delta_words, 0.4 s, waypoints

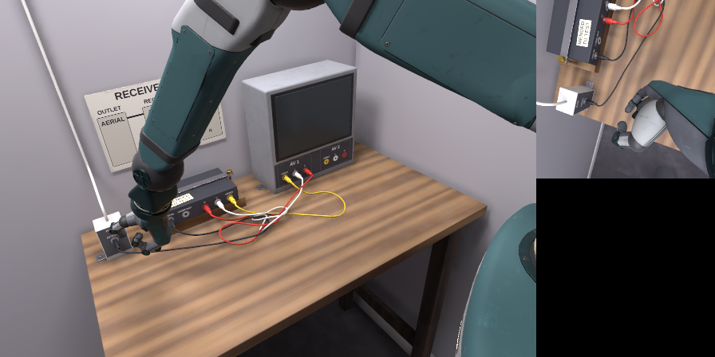R -315 445 540, -88 47 9, 48 85 22, 12, tips 17 28 106, 18 66 108, 6 43 74. Camera 568, -4 52 86, 100 8 0

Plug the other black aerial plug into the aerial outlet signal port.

R right 5 up 8 near 11 tipaway 0 open 1t500500500i500500500m500500500
